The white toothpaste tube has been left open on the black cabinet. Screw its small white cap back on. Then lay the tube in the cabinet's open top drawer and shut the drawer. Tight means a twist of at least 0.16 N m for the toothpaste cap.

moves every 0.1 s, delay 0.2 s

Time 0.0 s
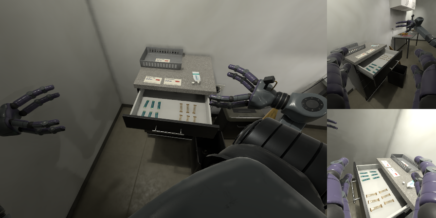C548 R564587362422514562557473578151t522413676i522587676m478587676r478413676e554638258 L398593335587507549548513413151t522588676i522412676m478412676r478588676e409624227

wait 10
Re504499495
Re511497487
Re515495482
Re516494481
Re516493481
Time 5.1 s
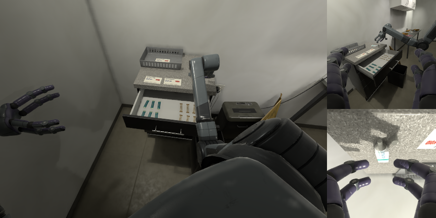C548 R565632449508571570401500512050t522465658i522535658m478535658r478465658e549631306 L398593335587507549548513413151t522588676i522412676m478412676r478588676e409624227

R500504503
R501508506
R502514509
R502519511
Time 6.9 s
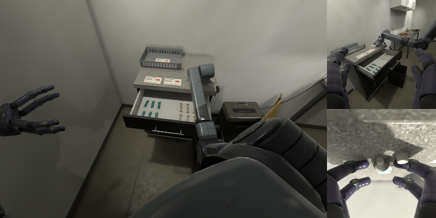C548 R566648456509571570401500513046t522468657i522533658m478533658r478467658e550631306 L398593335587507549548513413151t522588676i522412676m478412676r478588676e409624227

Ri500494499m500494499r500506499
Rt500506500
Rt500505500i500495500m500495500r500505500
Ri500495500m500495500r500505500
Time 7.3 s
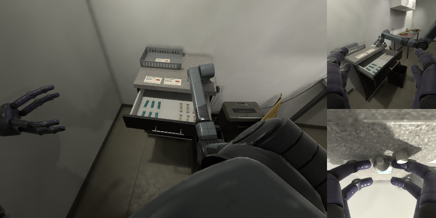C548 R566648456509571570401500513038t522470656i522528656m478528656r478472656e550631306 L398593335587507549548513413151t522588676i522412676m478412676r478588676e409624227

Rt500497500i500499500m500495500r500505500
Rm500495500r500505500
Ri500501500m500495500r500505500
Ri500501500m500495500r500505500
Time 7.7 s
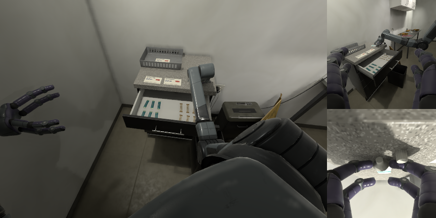C548 R566648456509571570401500513033t522473656i522525656m478522656r478478656e550631306 L398593335587507549548513413151t522588676i522412676m478412676r478588676e409624227

Rm500495500r500505500
Rm500495500r500505500
Rm500495500r500505500
Rm500495500r500505500
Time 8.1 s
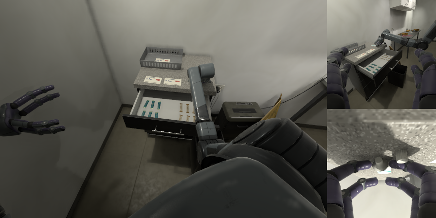C548 R566648456509571570401500513035t522471656i522525656m478516656r478484656e550631306 L398593335587507549548513413151t522588676i522412676m478412676r478588676e409624227

Rm500495500r500505500
Rm500495500r500505500
Rt500494502m500495500r500505500
Rt500497501i500496498m500497498r500503498
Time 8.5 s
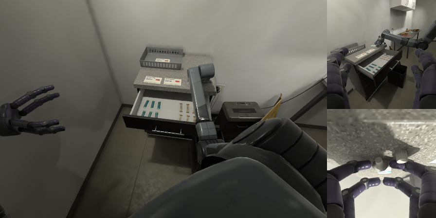C548 R566648456509571570401500513035t522471656i522525656m478510656r478490656e550631306 L398593335587507549548513413151t522588676i522412676m478412676r478588676e409624227

Rt500504498i500487494m500490493r500510493
Rt500502499i500495500m500497500r500503500
Ri500497502m500498501r500502501
Rt500500501i500497499m500494497r500506497
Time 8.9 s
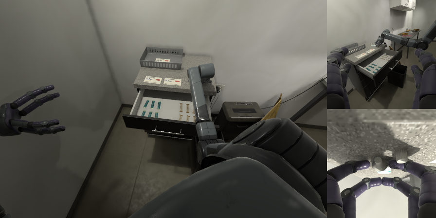C548 R566648456509571570401500513030t522470656i522520654m478507655r478493655e550631306 L398593335587507549548513413151t522588676i522412676m478412676r478588676e409624227

Rt500506498i500488493m500486490r500514490
Rt500512495i500483488m500481485r500519485
Ri500485491m500482487
Rt500511494i500488494m500481487r500519487
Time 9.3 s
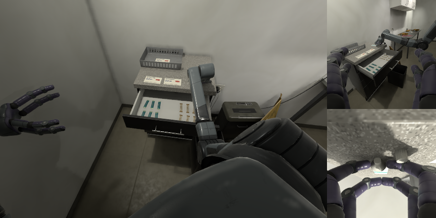C548 R566648456509571570401500513028t522470657i522517653m478507655r478493655e550631306 L398593335587507549548513413151t522588676i522412676m478412676r478588676e409624227

Rt500508496
hold
Rt500511496i500482492m500475486r500525486
Rt500506499i500491499m500478488r500522488
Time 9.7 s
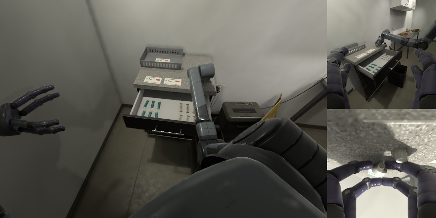C548 R566648456509571570401500513011t522479652i522509650m478507655r478493655e550631306 L398593335587507549548513413151t522588676i522412676m478412676r478588676e409624227

Rt500502500i500498501m500488495r500512495
Rt500497502i500508504m500504499r500496499
Rt500489504i500518505m500516499r500485499
Rt500482504i500525506m500521498r500479498
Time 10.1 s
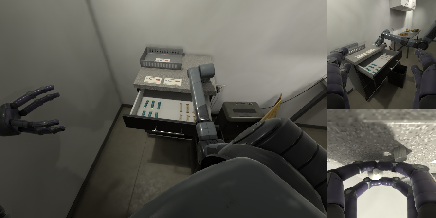C548 R566648456509570570401500513000t522483652i522501648m478506657r478493657e550631306 L398593335587507549548513413151t522588676i522412676m478412676r478588676e409624227

Rt500476512i500527507m500525502r500475502
Rt500485511i500519506m500517503
Rt500496504i500511504
Rt500502499i500505502r500496501
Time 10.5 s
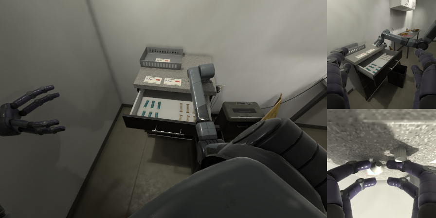C548 R566648456509570570401500513045t522463660i522527656m478529657r478471657e550631307 L398593335587507549548513413151t522588676i522412676m478412676r478588676e409624227

Rt500503497
Rt500503498
hold
Rt500501499
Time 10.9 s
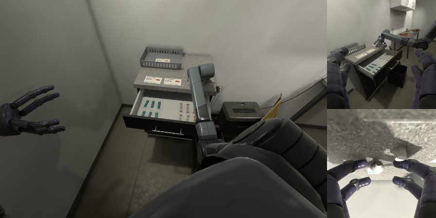C548 R566648456509571570401500513052t522463661i522534659m478535658r478465658e550631306 L398593335587507549548513413151t522588676i522412676m478412676r478588676e409624227

Rt500501499
hold
hold
R501498501500502500500t500499500e494498503
R502496503500504500500
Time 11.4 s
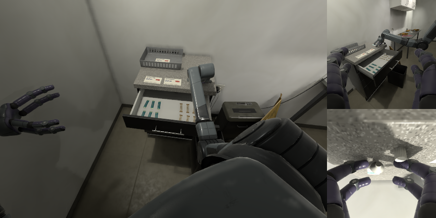C548 R566648456509571570401500513051t522465659i522535659m478535658r478465658e550631306 L398593335587507549548513413151t522588676i522412676m478412676r478588676e409624227

R505496507500508500500t500500499
R508499509500512500500
R508501509500511500500
R505503507500508500500
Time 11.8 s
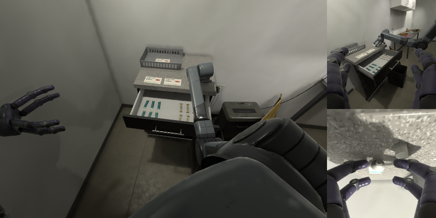C548 R568647458515571569402500522051t522464659i522535659m478535658r478465658e547629310 L398593335587507549548513413151t522588676i522412676m478412676r478588676e410624227

R503502504500505500500
hold
R500500499
hold
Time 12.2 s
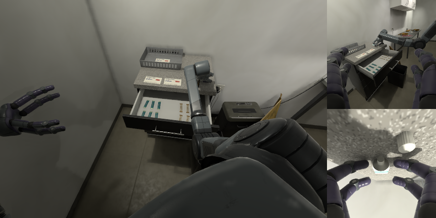C548 R570648460522571567405500532051t522465658i522535659m478535658r478465658e545628313 L398593335587507549548513413151t522588676i522412676m478412676r478588676e410624227

Rt500503497i500497497m500497497r500503497
Rt500505497i500496497m500496497r500505497
Ri500496498m500496498r500505498
Rt500503500i500496500m500495500r500505500
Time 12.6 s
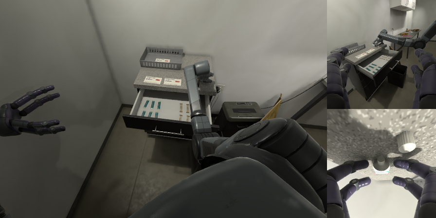C548 R570648460522571567405500532048t522466657i522533657m478533657r478466657e545628313 L398593335587507549548513413151t522588676i522412676m478412676r478588676e409624227

Ri500495500m500495500r500505500
Rt500505500i500495500m500495500r500505500
Ri500495500m500495500r500505500
Ri500495500m500495500r500505500
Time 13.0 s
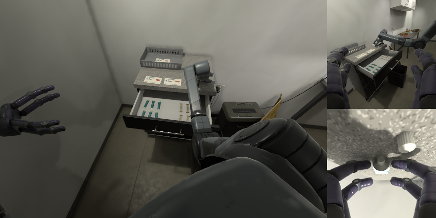C548 R570648460522571567405500532039t522470656i522528656m478528656r478472656e545628313 L398593335587507549548513413151t522588676i522412676m478412676r478588676e409624227

Rt500502500i500495500m500495500r500505500
Rt500498500i500500499m500495500r500505500
Ri500501499m500495500r500505500
Rt500498500m500495500r500505500
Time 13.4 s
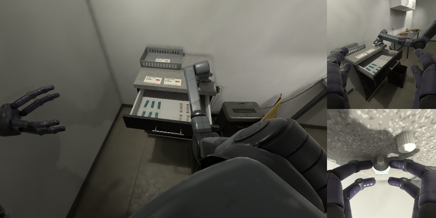C548 R570648460522571567405500532031t522474656i522524657m478522656r478478656e545628313 L398593335587507549548513413151t522588676i522412676m478412676r478588676e409624227

Rm500495500r500505500
Rm500495500r500505500
Rm500495500r500505500
Rm500495500r500505500
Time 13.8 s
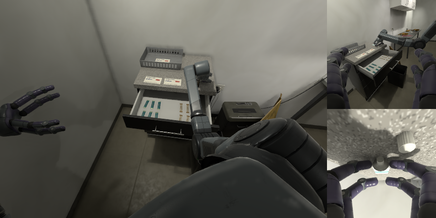C548 R570648460522571567405500532034t522472656i522525656m478516656r478484656e545628313 L398593335587507549548513413151t522588676i522412676m478412676r478588676e409624227

Rm500495500r500505500
Rm500495500r500505500
Rm500495500r500505500
Rt500507499i500497499m500497498r500502498
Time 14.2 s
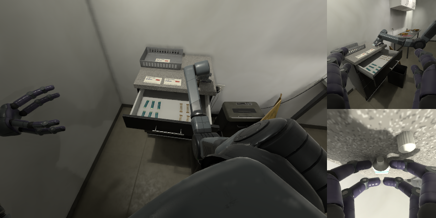C548 R570648460522571567405500532035t522472656i522525656m478511656r478490656e545628313 L398593335587507549548513413151t522588676i522412676m478412676r478588676e409624227

Rt500512497i500489496m500491494r500509494
Rt500499500i500495501m500497500r500503500
Rt500506498i500494497m500494497r500506497
Rt500511495i500486493m500487493r500512493
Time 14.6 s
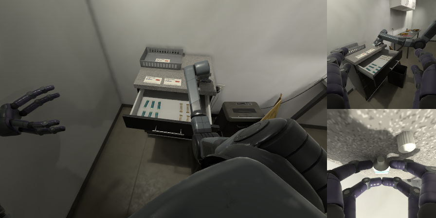C548 R570648460522571567405500532030t522476656i522525656m478507655r478493654e545628313 L398593335587507549548513413151t522588676i522412676m478412676r478588676e409624227

Rt500518491i500481488m500480485r500519486
Rt500516492i500479488m500481487
Rt500515493i500479489m500482488r500519489
Rt500511496i500484493m500487493r500513493
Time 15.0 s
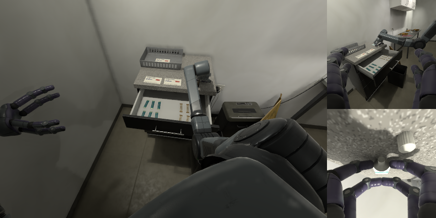C548 R570648460522571567405500532028t522477656i522525656m478506655r478493654e545628313 L398593335587507549548513413151t522588676i522412676m478412676r478588676e409624227

Rt500508497i500488495m500490495r500510496
R500499500
R500495500e499496500 L500495500e500496500
R500487500e499488500 L500487500e500488500
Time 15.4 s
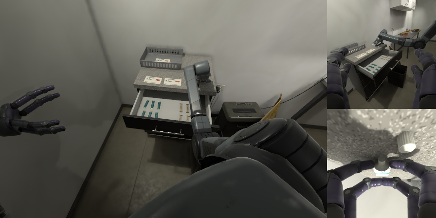C548 R570648460522571567405500532028t522478657i522525656m478507656r478493655e545628313 L398593335587507549548513413151t522588676i522412676m478412676r478588676e409624227

R500480500e500482500 L500480499e500481500
R500477499e500480500 L500477499e500479500
R500477499e500480500 L500478499e500480500
R500482500t500509495i500487494m500489493r500511494e500481499 L500483500e500481499
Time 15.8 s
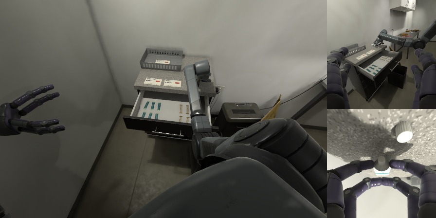C548 R570648460522571567405500532028t522477657i522525656m478507656r478493656e545626313 L398592335587507549548513413151t522588676i522412676m478412676r478588676e409623227

R500490500t500510495i500485493m500487492r500513493e500487499 L500491500e501487499
R500498500t500512494i500483492m500485491r500515491 L500497500
Rt500513493i500481491m500483489r500516490
Rt500514492i500479489m500481487r500518488
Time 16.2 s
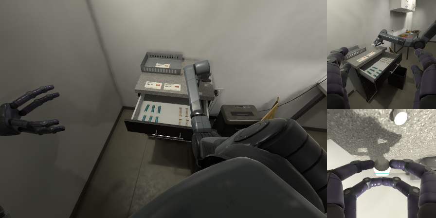C548 R570648460522571567405500532028t522478657i522525656m478507656r478493656e545628313 L398593335587507549548513413151t522588676i522412676m478412676r478588676e409624227

Rt500516491i500477488m500480486r500520487
Lt500499500i500501500m500501500r500499500
R500495499 Lt500491500i500509500m500509500r500491500
R500489499 Lt500488500i500512500m500512500r500488500
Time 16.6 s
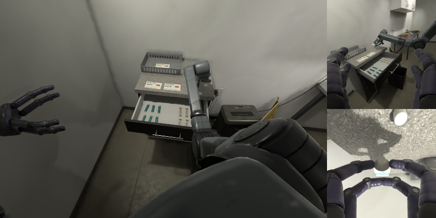C548 R570648460522571567405500532028t522478657i522525656m478507656r478494655e545628313 L398593335587507549548513413151t522588676i522412676m478412676r478588676e409624227

R495483496499498500500 Lt500489500i500511500m500511500r500489500
R488479490498496500500 Lt500492500i500511500m500511500r500489500
R475481479496492501500 Lt500495500i500511500m500511500r500489500
R462486468493487503500 Lt500495500i500511500m500511500r500489500
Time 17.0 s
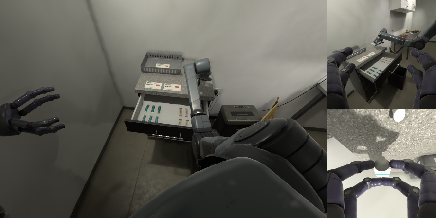C548 R569643459521572567405500530028t522478657i522525656m478507656r478494655e545628313 L398593335587507549548513413131t522575676i522425676m478425676r478575676e409624227

R455489462491484504500e489507484 Lt500494500i500511500m500511500r500489500
R453490460491483504500e488507484 Lt500493500i500511500m500511500r500489500
R452491460492483504500e489507485 Lt500492500i500511500m500511500r500489500
R452491460492483504500e490506486 Lt500492500i500512500m500512500r500488500
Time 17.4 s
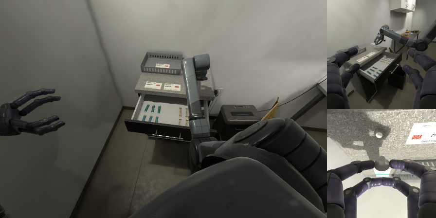C548 R551637444505578562401498510028t522478657i522525656m478507656r478494655e541631306 L398593335587507549548513413110t522568676i522438676m478438676r478562676e409624227

R452491460493482505500e489504487 Lt500491500i500512500m500512500r500488500
R451491460493482505500e488503487 Lt500491500i500512500m500512500r500488500
R452492460494482505500e488503488 Lt500491500i500512500m500512500r500488500
R452492460495482506500e487503488 Lt500491500i500512500m500512500r500488500
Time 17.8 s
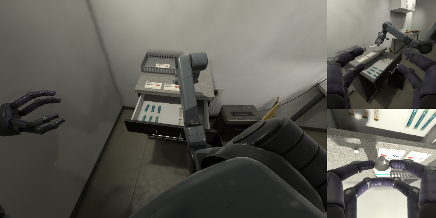C548 R529633426485584553402492484028t522478657i522525656m478507656r478494655e536634299 L398593335587507549548513413086t522557676i522452676m478452676r478548676e409624227

R451492460495482507500e486502488 Lt500489500i500512500m500512500r500488500
R451491460495482507500e486501488 Lt500488500i500505500m500505500r500495500
R452492460496482507500e485501487 Lt500488500i500505500m500505500r500495500
R452492460497482507500e485501486 Lt500488500i500503500m500503500r500497500
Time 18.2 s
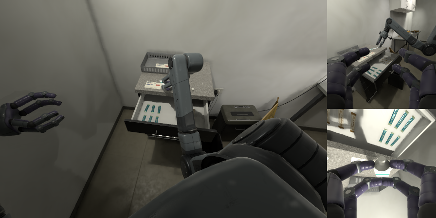C548 R506629408465584540410482460028t522478657i522525656m478507656r478494655e530635292 L398593335587507549548513413060t522545676i522466676m478466676r478534676e409624227

R452492460497482508500e485500485 L501501500502500502500t500497499i500508498m500508498r500492498e497500495
R451491461498482508500e495501487 L502503500505499505500t500490497i500518495m500518495r500482495e492499488
R451491461499482509500e511504490 L504508500510499510500t500496499i500504499m500504499r500496499
R452492460499482509500e527506495 L506511500516499517500t500489498i500509498m500509498r500491498e501504489
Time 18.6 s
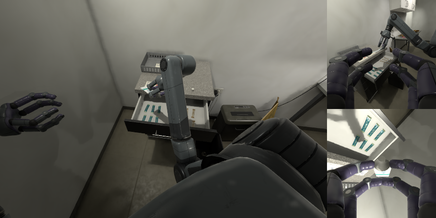C548 R484626390447581526427472438028t522478657i522525656m478507656r478494655e526636285 L398593335587508550548516414043t522534676i522471675m478471675r478529675e408624224

R452493460499483510500e524505495 L509516501521499524500t500501502i500490503m500490503r500510503
R452493460499483511500e505502489 L510519501525500529500
R451492460500483511500e491501485 L510521501526502531500
R450492459501484512500e488500484 L509520501526503532500
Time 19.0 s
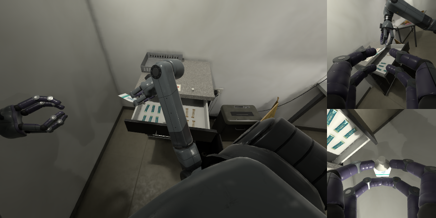C548 R462622371433573510449463422028t522478657i522525656m478507656r478494655e533637282 L401599336582519554539552424031t522527675i522476675m478476675r478524675e410627219

R454493462501485511500e489500484 L509519500523504531500t500501500
R460493467501487510500e490499487 L510516500519505527500
R470495476501490508500e499500494 L507512501513504520500
R481498485500494506500e510502503 L504508501508503513500
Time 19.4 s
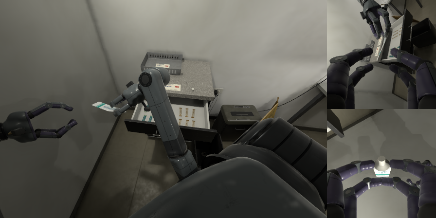C548 R441618354422562494475459412028t522478657i522525656m478507656r478494655e529637275 L405609336572534560501587450041t522530676i522470676m478470676r478530676e413630213

R490499492500497503500e512502505 L502504501504501507500
Re506501502
R500499500500500501500 L501500500500500501500
L500500499
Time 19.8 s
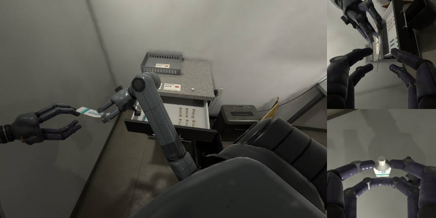C548 R433617347418556487485459410028t522478657i522525656m478507656r478494655e532638276 L407612337568539562484590460041t522530676i522470676m478470676r478530676e413630211

R500500500
hold
L502500502
L506499506501501503500
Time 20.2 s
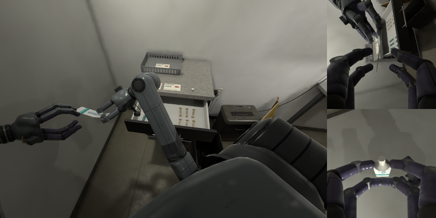C548 R433617348418556487485458410028t522478657i522525656m478507656r478494655e532638276 L407612337568540562483590460041t522530676i522470676m478470676r478530676e413630211

L511500511502502506500
Ri499477488 L516503516502502506500
Ri499477488 L519506518501502504500
Ri499477488 L517507516500501503500
